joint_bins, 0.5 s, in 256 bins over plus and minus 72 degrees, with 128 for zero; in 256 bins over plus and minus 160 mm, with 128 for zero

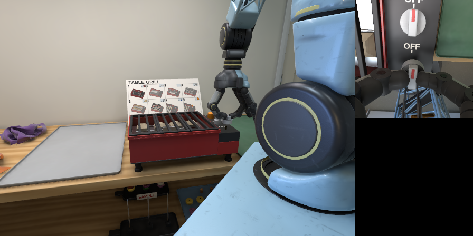R joints 29 1 -19 140 0 39 83, 311 -276 168, 0 0 -100, -65 -76 0, 7, tips 0 -18 157, 30 108 170, 0 12 159, -30 99 175. Torso joints 456. Base. Camera 66 360 372, 57 -76 -30, -80 -60 0

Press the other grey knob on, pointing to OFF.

128 128 128 129 128 127 128 0 128 128 128 128 128 128 128 128 128 128 128 128 128 128 128 128
